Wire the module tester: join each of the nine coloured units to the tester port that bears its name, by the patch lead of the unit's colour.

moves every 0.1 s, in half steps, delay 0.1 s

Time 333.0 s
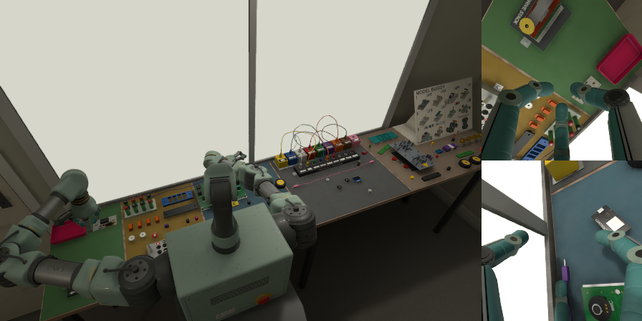C542 R497759527558565550479571433096t500444647i549528646m451527646e512703449 L350723411483599500402483498026t500521647i518490646m482490647e346670342

R534498497
R532498498
R527498498
R520498498m501501501
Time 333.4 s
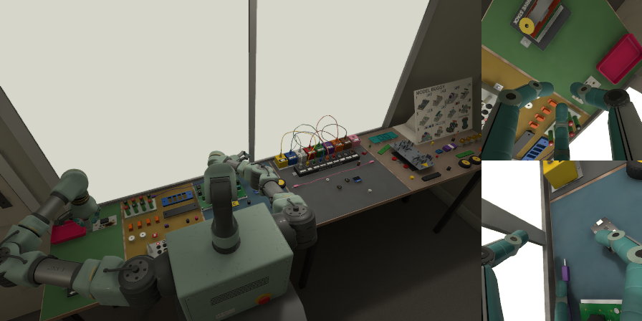C542 R502759527558564550480571433096t500444647i549528646m451527646e518704451 L350723411483599500402483498026t500521647i518490646m482490647e346670342

hold
hold
hold
Rm501502500
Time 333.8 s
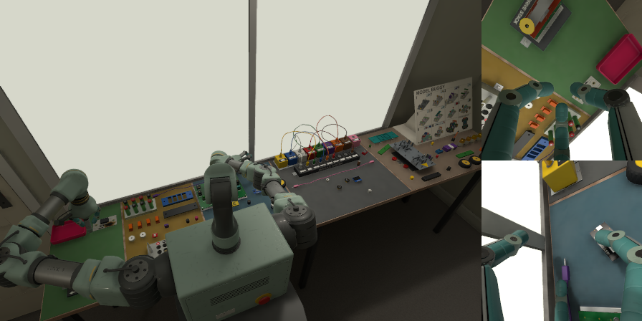C542 R503759527558564550479571433096t500444647i549528646m452527647e520704451 L350723411483599500402483498026t500521647i518490646m482490647e346670342

hold
R511496497e499492502
R518498497
R528498496
R533498496m500502499
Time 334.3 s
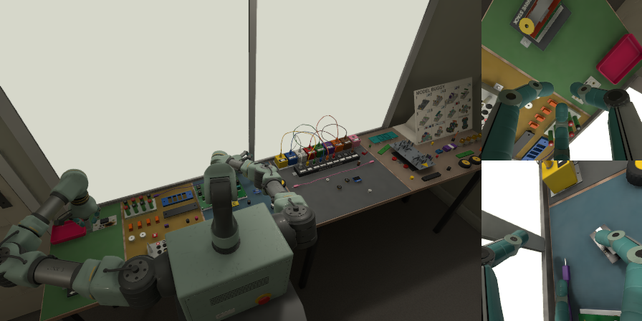C542 R505759527558564550479571433095t500444647i549528646m453528647e521704451 L350723411483599500402483498026t500521647i518490646m482490647e346670342

R535498496
R535498496m499502499
R532498498
R526498499m499501500
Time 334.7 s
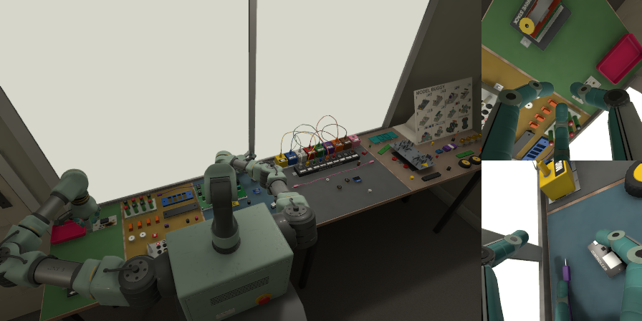C542 R510759527558564550479571433096t500444647i549528646m452528646e527704452 L350723411483599500402483498026t500521647i518490646m482490647e346670342

R515500507
R506502513m500501501
R507506516
R510506511
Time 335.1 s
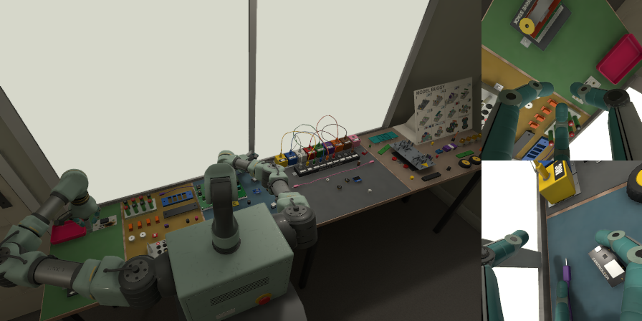C542 R512760529558564550479571433096t500444647i549528646m452529646e529704452 L350723411483598500402483498026t500521647i518490646m482490647e346670342

R516504500m500499500
R517500491
hold
R508496491
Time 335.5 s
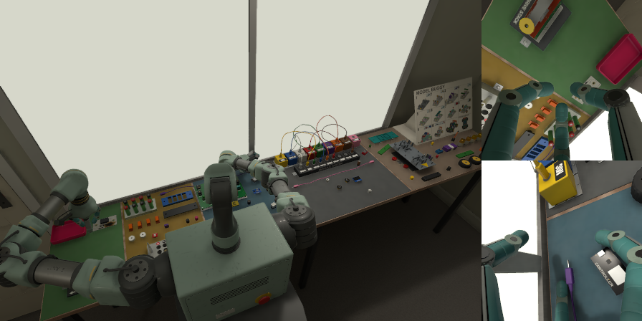C542 R514761530558564550480571433096t500444647i549528646m452528647e528704452 L350723411483599500402483498026t500521647i518490646m482490647e346670342

hold
hold
hold
hold
